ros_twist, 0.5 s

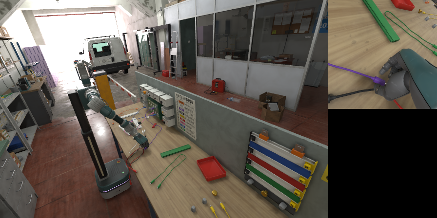R 323 -615 888, 12 7 -99, 43 -90 -1, 13, tips 15 27 124, 15 66 126, 7 43 74, -10 40 66, -21 40 59. Base. Camera 2 -1700 1763, 40 81 -44, 86 -49 -11

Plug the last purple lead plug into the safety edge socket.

twist: {linear: {x: 0.000, y: -0.001, z: -0.014}, angular: {x: -0.01, y: -0.01, z: 0.03}}
gripper: {position: 0.012}
thumb: {thumb_x: 0.000, thumb_y: 0.000, thumb_z: 0.000}
index: {index_x: 0.000, index_y: 0.000, index_z: 0.000}
middle: {middle_x: 0.000, middle_y: 0.000, middle_z: 0.000}
ring: {ring_x: 0.000, ring_y: 0.000, ring_z: 0.000}
little: {little_x: 0.000, little_y: 0.000, little_z: 0.000}
cmd_vel: {linear: {x: 0.000, y: 0.000}, angular: {z: 0.000}}
